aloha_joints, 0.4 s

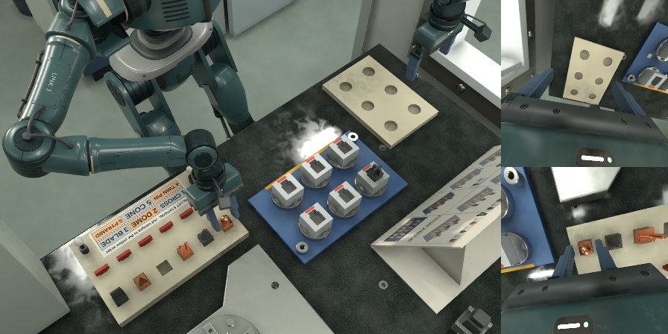R joints 82 58 -98 113 -116 72 -112, 466 -258 53, 29 -4 -96, -13 -99 1, 40. L joints 98 43 -95 71 95 -93 24, 562 302 184, 0 0 -100, -8 -100 0, 110. Torso joints 420. Base. Camera 887 -568 1085, -39 36 -85, 71 71 -2
[1.712, 0.747, -1.657, 1.241, 1.662, -1.617, 0.415, 1.00, 1.425, 1.017, -1.703, 1.977, -2.026, 1.251, -1.959, 0.36, 0.420, 0.000, 0.000, 0.000]

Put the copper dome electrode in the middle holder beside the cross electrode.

[1.712, 0.747, -1.657, 1.241, 1.662, -1.617, 0.415, 1.00, 1.407, 1.009, -1.711, 1.964, -2.045, 1.236, -1.954, 0.36, 0.420, 0.000, 0.000, 0.000]
